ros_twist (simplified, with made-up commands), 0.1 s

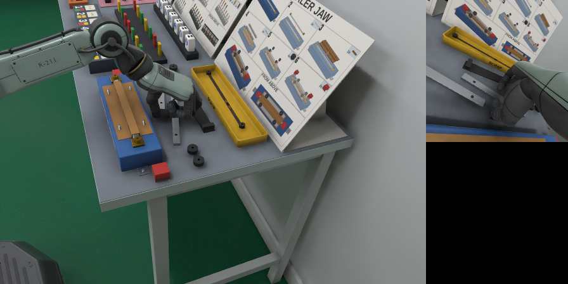R 681 -73 802, 5 -2 -100, 90 -44 5, 12, tips 22 34 128, 23 79 131, 8 53 89, -13 48 80. Base. Camera 375 -690 1361, 42 60 -68, 86 -51 7

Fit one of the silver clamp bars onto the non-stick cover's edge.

twist: {linear: {x: 0.001, y: 0.001, z: -0.019}, angular: {x: 0.00, y: 0.00, z: 0.00}}
gripper: {position: 0.012}
thumb: {thumb_x: 0.000, thumb_y: 0.000, thumb_z: 0.000}
index: {index_x: 0.000, index_y: 0.000, index_z: 0.000}
middle: {middle_x: 0.000, middle_y: 0.000, middle_z: 0.000}
ring: {ring_x: 0.000, ring_y: 0.000, ring_z: 0.000}
cmd_vel: {linear: {x: 0.000, y: 0.000}, angular: {z: 0.00}}
